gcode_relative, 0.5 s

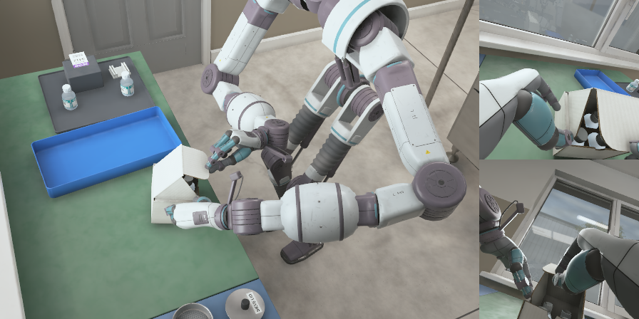R 552 218 173, 91 17 -38, 40 -7 92, 0, tips 22 54 152, 24 74 155, 9 56 78. L 667 270 118, -12 -74 -67, -99 15 1, 30, tips 26 -20 154, 23 -87 154, 9 -54 88. Base. Camera 1002 1073 1234, -36 -58 -73, -87 48 5

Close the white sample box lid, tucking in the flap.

T1 G91 G1 X-5.4 Y0.9 Z-14.5 A-0.3 B-3.8 C0.0 S0.0
T1 M100 (thumb) -2.4 -8.7 3.4
T1 M100 (index) -1.5 7.3 3.1
T1 M100 (middle) 0.0 -1.8 14.8
T2 G91 G1 X0.0 Y0.0 Z0.0 A0.0 B0.0 C0.0 S38.7
T2 M100 (thumb) -3.8 6.7 -0.4
T2 M100 (index) -0.6 -5.9 0.6
T2 M100 (middle) 0.0 0.3 2.1
